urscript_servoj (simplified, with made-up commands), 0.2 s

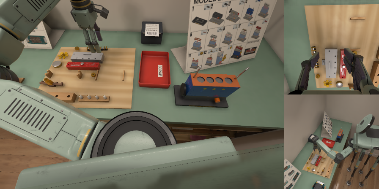R joints -66 107 75 96 71 102 67, 703 128 110, 0 0 -100, -98 19 0, 72. Torso joints 557. Base. Head -8 61. Camera 220 -10 448, 48 -7 -88, -15 -99 0
servoj([-1.1520, 1.8676, 1.3168, 1.6768, 1.2349, 1.7818, 1.1616])
rq_move(101)
set_torso([0.557])
set_base([0.000, 0.000, 0.0000])
set_head([-0.1457, 1.0679])

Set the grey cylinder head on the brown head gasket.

servoj([-1.1899, 1.8419, 1.3433, 1.6104, 1.2832, 1.7803, 1.2781])
